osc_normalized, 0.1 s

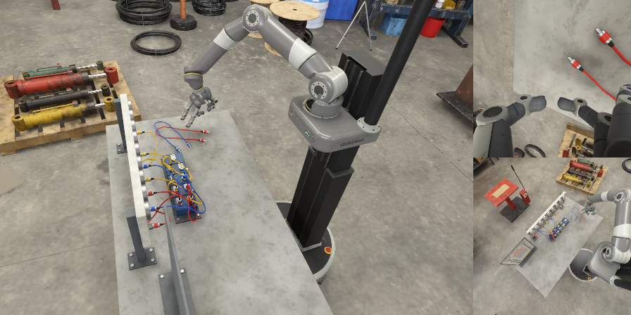R 385 -500 940, -28 -16 -95, 94 15 -31, 18, tips 0 -22 158, 30 122 159, 0 19 160, -30 124 157. Base. Camera 835 868 1989, -32 -65 -69, -93 37 8

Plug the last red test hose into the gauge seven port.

[0.016, 0.022, 0.001, -0.050, 0.005, -0.248, 0.76, 0.000, 0.000, 0.000, 0.000, 0.000, 0.000, 0.000, 0.000, 0.000, 0.000, 0.000, 0.000, 0.000, 0.000, 0.000]
